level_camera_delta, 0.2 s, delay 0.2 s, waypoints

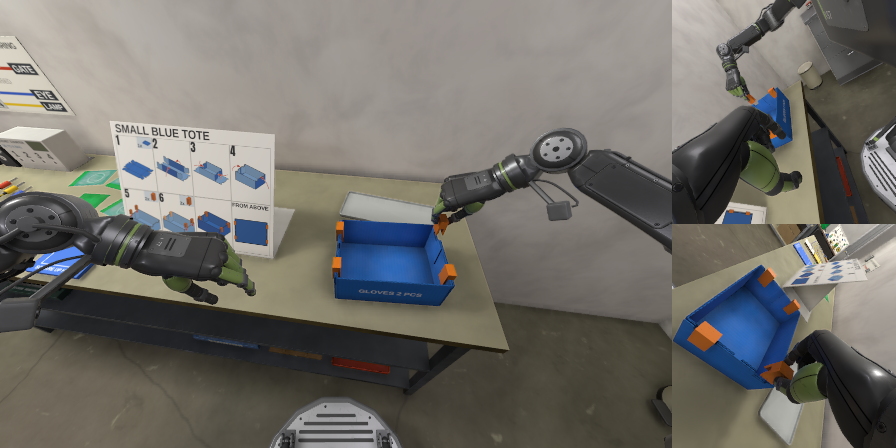R 253 385 384, -2 98 21, -100 -3 7, 0, tips 15 41 124, 15 67 125, 6 45 63, -11 42 56, -22 42 50. L -171 353 184, 25 97 1, -96 25 -8, 34, tips 15 -13 124, 15 -81 125, 7 -44 74, -10 -40 66, -21 -39 60. Base. Head 0 46. Camera 521, 0 72 70, 100 0 0

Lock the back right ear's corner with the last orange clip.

R503524499502502498500t504529485i506469487m500500500r501500501l500500500 L500500500500500500501t500501500i500499500m500500500r500500500l500499499 B500500500
